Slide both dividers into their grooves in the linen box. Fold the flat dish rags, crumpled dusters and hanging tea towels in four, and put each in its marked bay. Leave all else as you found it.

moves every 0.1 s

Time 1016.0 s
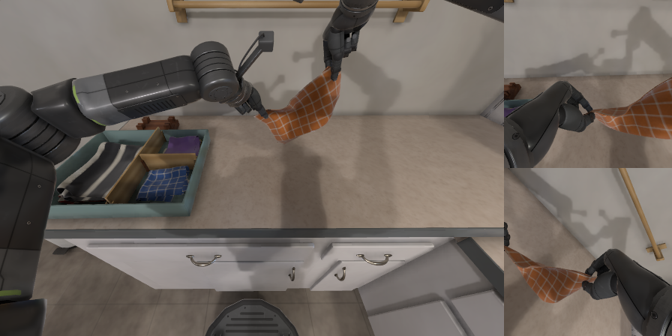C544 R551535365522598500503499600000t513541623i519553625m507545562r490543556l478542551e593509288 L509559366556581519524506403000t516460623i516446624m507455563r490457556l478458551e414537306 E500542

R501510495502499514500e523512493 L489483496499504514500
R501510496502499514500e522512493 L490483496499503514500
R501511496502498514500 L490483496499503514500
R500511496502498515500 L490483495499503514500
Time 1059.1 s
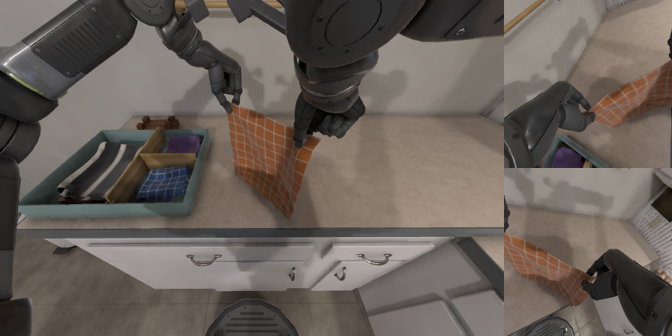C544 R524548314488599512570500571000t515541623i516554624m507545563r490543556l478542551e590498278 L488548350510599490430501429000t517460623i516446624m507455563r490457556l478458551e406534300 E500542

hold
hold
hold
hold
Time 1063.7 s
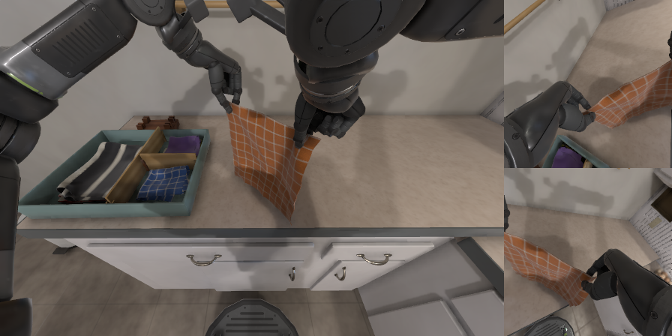C544 R524548314488599512570500571000t515541623i516554624m507545563r490543556l478542551e590498278 L488548350510599490430500429000t517460623i516446624m507455563r490457556l478458551e406534300 E500542

R508505505 L507502506
R510507508501501500500 L509504508
R512509509 L510505510
R512510509500501500500 L510507510500500501500
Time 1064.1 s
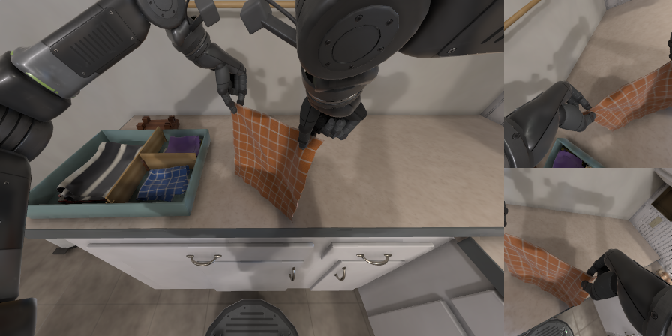C544 R527551317488598513571500571000t515541623i516554624m507545563r490543556l478542551e593500279 L491550353510599490430500429000t517460623i516446624m507455563r490457556l478458551e409534302 E500542

R511511509499500501500 L510508510
R510511509 L511509509499500501500
R511511509499500501500 L511509509499500501500e512499505
R512509510499500501500 L511508510499500501500
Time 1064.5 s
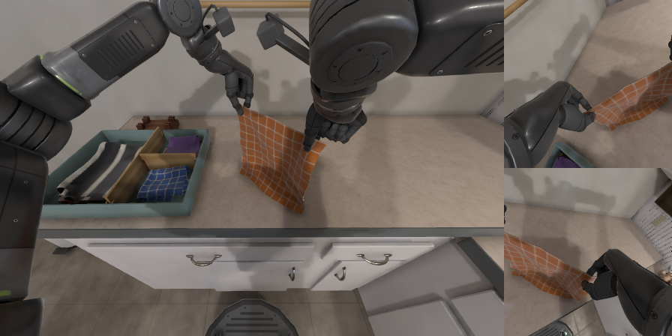C544 R531555321487598511571502571000t515541623i516554624m507545563r490543556l478542551e597504280 L495554357508599489430498429000t517460623i516446624m507455563r490457556l478458551e414535305 E500542

R512509510 L511507510
R512508511499500501500 L512508510499500501500
R512508511499500501500 L512509511
R512508512499500502500 L512508511499500502500
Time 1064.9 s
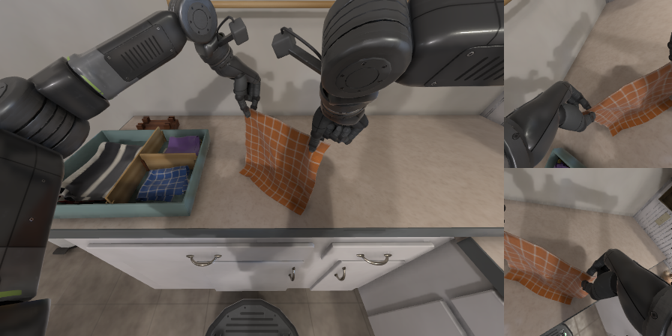C544 R536559326485598509571504571000t515541623i516554624m507545563r490543556l478542551e601509281 L499557362507599487430496429000t517460623i516446624m507455563r490457556l478458551e420535307 E500542

R512508511499500502500 L512508511499500502500
R512507511499500502500 L512507511499500502500
R512507511499500501500 L512508512499500501500
R512507511499500501500 L512508511499500501500
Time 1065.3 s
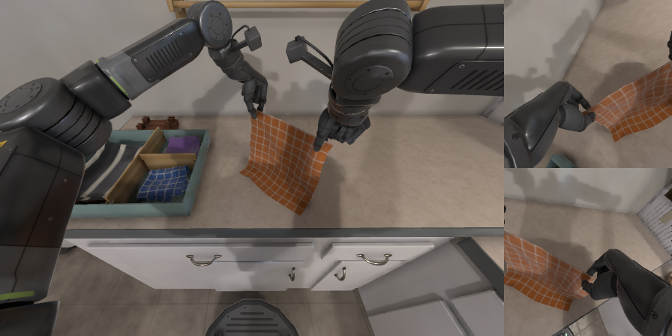C544 R541563330483598508570507571000t515541623i516554624m507545563r490543556l478542551e605513281 L504560367504599486430493429000t517460623i516446624m507455563r490457556l478458551e428536310 E500542

R511507511499500501500 L511508511499499501500
R511507511499500502500 L511508511499499502500
R511507511499500502500 L511508511499500501500
R511508510e507507498 L511509510499500501500
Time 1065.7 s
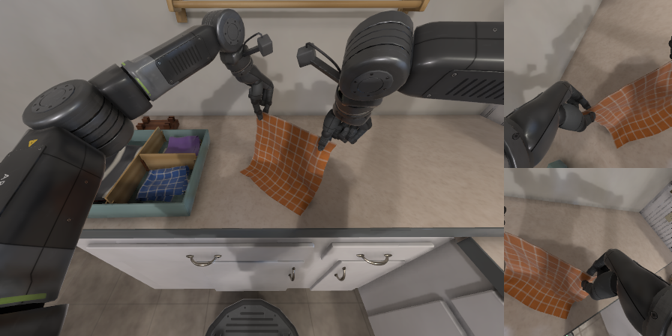C544 R545566335481598506570510571000t515541623i516554624m507545563r490543556l478542551e609517281 L509564371502599484430490429000t517460623i517446624m507455563r490457556l478458551e436537311 E500542

R511508510499500501500 L511509510499500501500
R510508510 L511509510
R510509510 L510510510
R510510510 L509511510500500500500
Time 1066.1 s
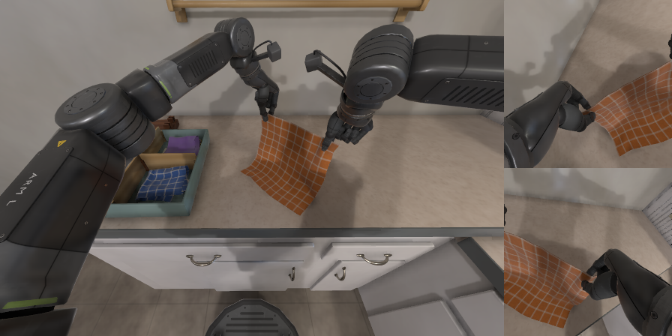C544 R550569339480598505570511571000t515541623i516554624m507545563r490543556l478542551e611520280 L513568376501598482430488429000t517460623i517446624m507455563r490457556l478458551e444539312 E500542

R510510510499500500500 L509511509
R509510509 L509511509
R508511508500501500500 L509512508
R508511507 L508512508
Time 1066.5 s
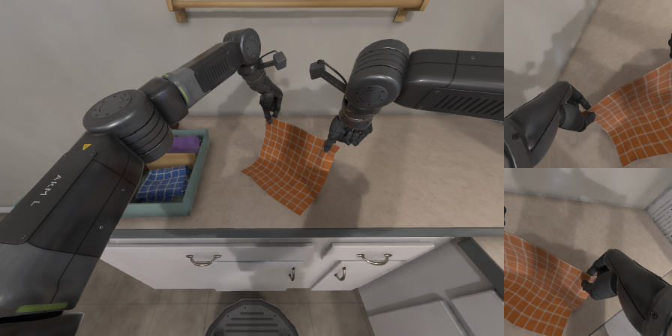C544 R554574343479598504570512570000t515541623i516554624m507545563r490543556l478542551e612523281 L517573380501598482430488430000t517460623i517446624m507455563r490457556l478458551e452541312 E500542

R507511507502500499500 L507512507501500499500
R506510506 L506511506502500499500
R504509504502500498500 L504509504502500499500
R503506503 L502507503502500499500
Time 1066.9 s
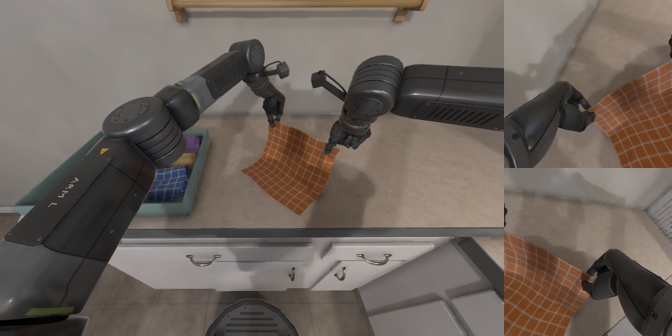C544 R556578346481598505570510570000t515541623i516554624m507545563r490543556l478542551e614525281 L520578382502599483430490429000t517460623i517446624m507455563r490457556l478458551e457543312 E500542

R501503501 L501504501
hold
hold
hold
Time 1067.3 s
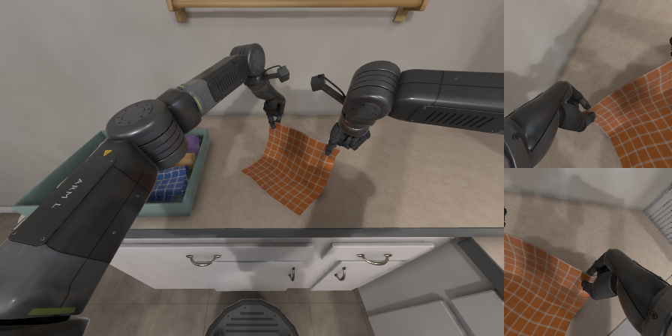C544 R557579347481598506571509570000t515541623i516554624m507545563r490543556l478542551e614526281 L520579383503599484430491429000t517460623i517446624m507455563r490457556l478458551e457544312 E500542

R499499499
hold
L497499498
R498499499
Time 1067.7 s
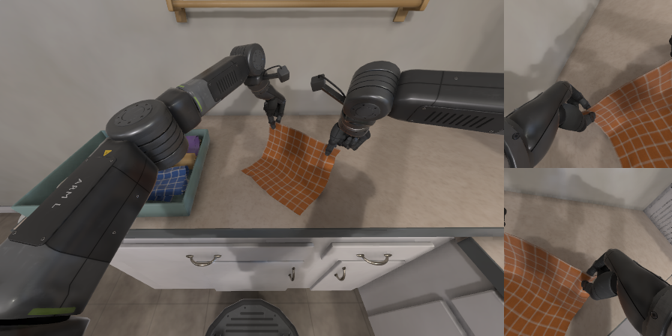C544 R557580347481598506571509570000t515541623i516554624m507545563r490543556l478542551e614526281 L520579383503599484430491429000t517460623i517446624m507455563r490457556l478458551e457544312 E500542

R497498499
hold
hold
R499499499
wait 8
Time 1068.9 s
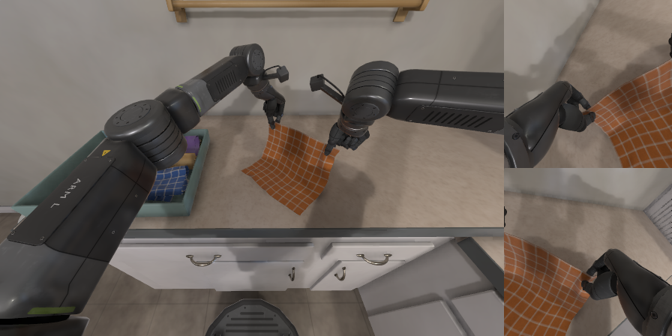C544 R557580347481598506571509570000t515541623i516554624m507545563r490543556l478542551e613526282 L520579383503599484430491429000t517460623i517446624m507455563r490457556l478458551e456544312 E500542

hold
hold
hold
hold
hold
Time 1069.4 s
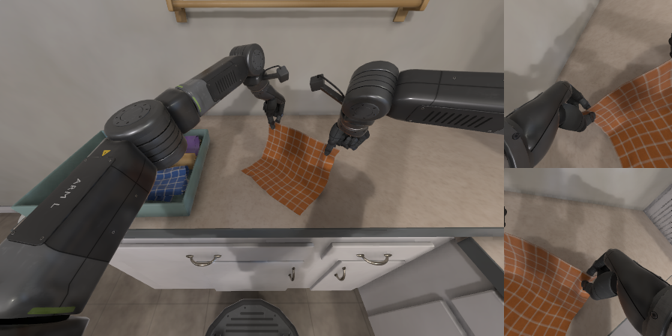C544 R557580347481598506571509570000t515541623i516554624m507545563r490543556l478542551e613526282 L520579383503599484430491429000t517460623i517446624m507455563r490457556l478458551e456544312 E500542

R498499497501500499500 L497499497501500498500
R496500495503500497500 L496500496502500497500
R494501493504499496500e496495501 L493502494504500495500e468504504
R492502491505499495500 L492503491505500494500
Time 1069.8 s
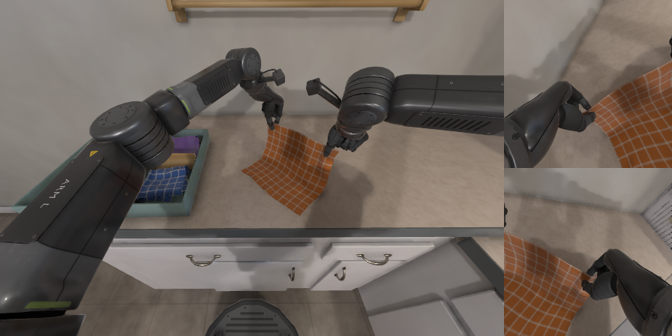C544 R556580345485598510570504571000t515541623i516554624m507545563r490543556l478542551e613525282 L519580382507599488430497429000t517460623i517446624m507455563r490457556l478458551e449545313 E500542

R490503489506500494500 L490505489506500493500
R489504487507500493500 L490506487506500493500
R488506486507500493500 L489507486506500493500
R488508485506500493500 L488507485506500493500
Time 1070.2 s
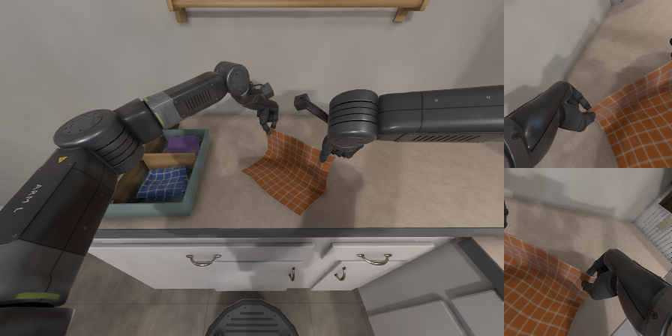C544 R552582341493598518570491571000t515541623i516554624m507545563r490543556l478542551e610523284 L516582378516599496430509429000t517460623i516446624m507455563r490457556l478458551e434549313 E500542

R487508485506501493500 L487508485506500493500
R487508485506501494500 L486509485506500494500
R486509485506500494500 L486509485506501494500
R487510485506500494500 L487509485506501494500
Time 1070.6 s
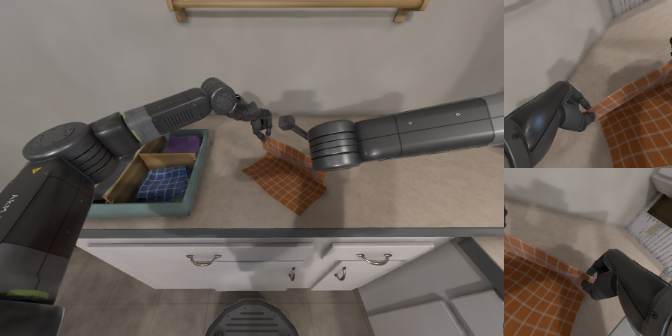C544 R548586336502596526569480569000t515541623i516554624m507545563r490543556l478542551e604522289 L511586373524597504431520431000t517460623i516446624m507455563r490457556l478458551e420554310 E500542

R488511485506500494500e476496515 L488510486505500494500
R488511486505500494500 L489511486505500494500
R488511487505500495500 L489511487505500495500e476510489
R489511487505501495500 L489512487505501495500e478510489
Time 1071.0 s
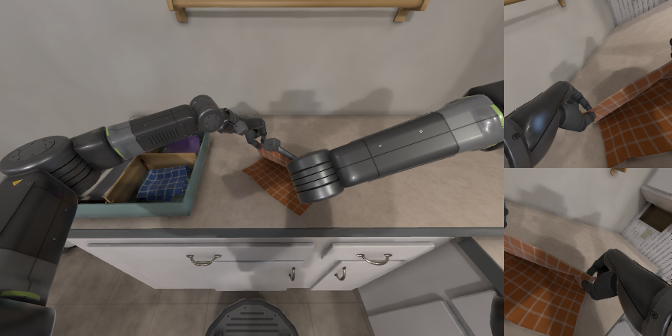C544 R544591331509594534567470567000t515541623i516554624m507545563r490543556l478542551e594521295 L507590368531594511433531433000t517460623i516445624m507455563r490457556l478458551e410558306 E500542

R490512487505501495500 L490512488505501495500
R490513488504500495500 L490514488504500495500
R490514488504500495500 L491513488504500495500
R491514489504500496500e468503513 L491514489504500496500
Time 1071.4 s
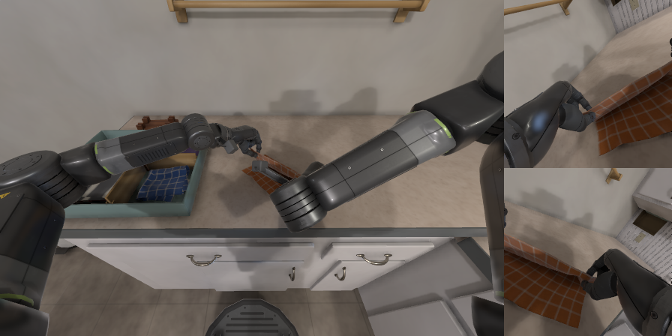C544 R540596327515591539565461565000t515541623i516554624m507545563r490543556l478542551e584523302 L504596364538591517435539435000t517459623i516445624m507455563r490457556l478458551e403563302 E500542

R491515489504500496500e465499511 L492514489504500496500
R492515490504500497500e467502510 L491514489503500497500
R492514490503500497500e471508510 L492514490503500497500
R493512491502500497500 L493512491503500497500
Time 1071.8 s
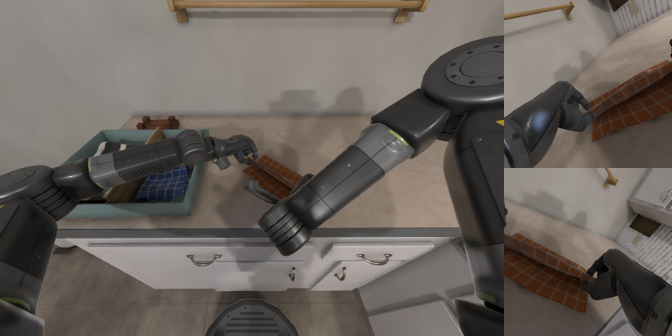C544 R537602324519588543564455563000t515541623i516554624m507545563r490543556l478542551e572524306 L501601361541589521436545437000t517459623i516445624m507455563r490457556l478458551e398569298 E500542

R494510493502500498500 L494510493
R496507494 L496507494502500499500
R498503496501500499500 L498503496501500499500
hold
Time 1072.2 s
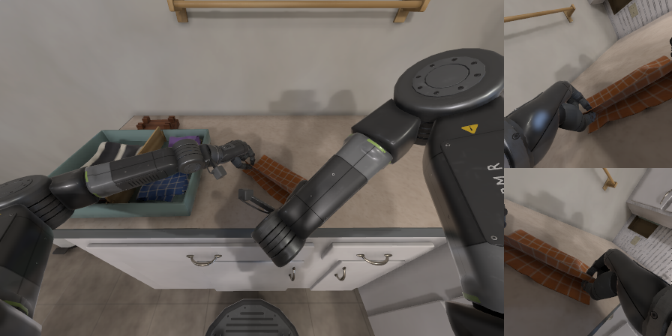C544 R536604322521587545563453562000t515541623i516554624m507545563r490543556l478542551e566528308 L499604359543587523437547438000t517459623i516445624m507455563r490457556l478458551e395573295 E500542

hold
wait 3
R501499499 L502499500
R502500499 L503499500
hold
